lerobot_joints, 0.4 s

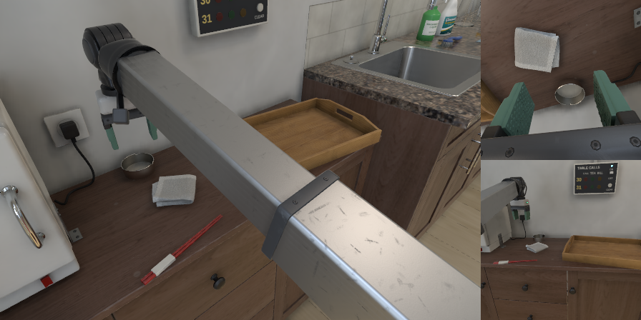R joints -4 104 304 316 0 -103 16, 1066 72 211, 1 0 -100, 21 98 0, 70. Camera 487 239 530, 65 -50 -57, -63 -78 -3
{"j1.pos": -3.6, "j2.pos": 103.7, "j3.pos": 303.9, "j4.pos": 316.4, "j5.pos": 0.0, "j6.pos": -103.3, "j7.pos": 15.9, "grip.pos": 74}

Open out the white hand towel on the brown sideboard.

{"j1.pos": -3.5, "j2.pos": 102.1, "j3.pos": 293.8, "j4.pos": 306.2, "j5.pos": -0.1, "j6.pos": -102.0, "j7.pos": 21.1, "grip.pos": 74}
